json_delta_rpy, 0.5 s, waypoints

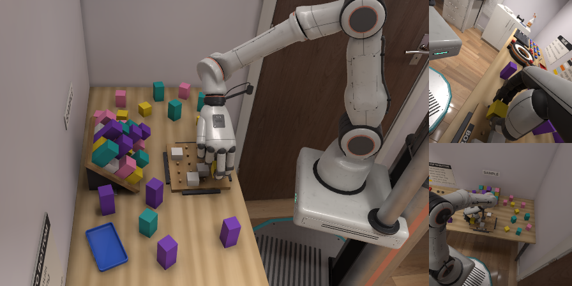R 438 107 80, -2 3 -100, -36 93 3, 30, tips 22 40 176, 34 91 178, 9 91 178, -14 60 80, -31 60 72. Base. Camera 381 932 892, 8 -75 -66, -97 -20 12

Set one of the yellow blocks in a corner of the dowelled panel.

{"arm": {"position": {"x": 0.5, "y": -2.9, "z": -5.0}, "rotation": {"roll": -0.6, "pitch": 0.2, "yaw": 0.2}, "grip": 0.11, "thumb": {"thumb_x": 2.9, "thumb_y": 31.6, "thumb_z": -10.6}, "index": {"index_x": -2.6, "index_y": -17.4, "index_z": -5.3}, "middle": {"middle_x": -1.7, "middle_y": -15.6, "middle_z": -6.0}, "ring": {"ring_x": -0.2, "ring_y": 0.3, "ring_z": -0.2}, "little": {"little_x": 0.5, "little_y": 0.0, "little_z": -0.2}}, "base": {"forward": -0.3, "left": -0.3, "turn_left": 0.0}}
